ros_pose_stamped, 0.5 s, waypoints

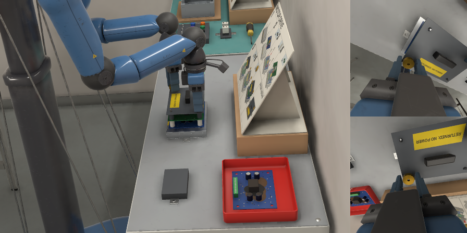R 400 37 109, 0 0 -100, -6 100 0, 36. L 304 183 108, 0 0 -100, 36 -93 0, 36. Base. Camera 568 -1592 987, -13 86 -49, 99 10 -9
right_pose: {position: {x: 0.3998, y: 0.0371, z: 0.1090}, orientation: {x: 0.029, y: -1.000, z: 0.000, w: 0.000}}
right_gripper: {position: 0.0359}
left_pose: {position: {x: 0.3039, y: 0.1832, z: 0.1082}, orientation: {x: -0.983, y: -0.186, z: -0.001, w: 0.002}}
left_gripper: {position: 0.0360}
base: {forward: 0.0000, left: 0.0000, turn_left: 0.000}

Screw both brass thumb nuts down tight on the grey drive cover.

right_pose: {position: {x: 0.3994, y: 0.0366, z: 0.1081}, orientation: {x: -0.235, y: -0.972, z: 0.000, w: -0.001}}
right_gripper: {position: 0.0000}
left_pose: {position: {x: 0.3037, y: 0.1828, z: 0.1082}, orientation: {x: -0.996, y: 0.085, z: -0.002, w: 0.001}}
left_gripper: {position: 0.0000}
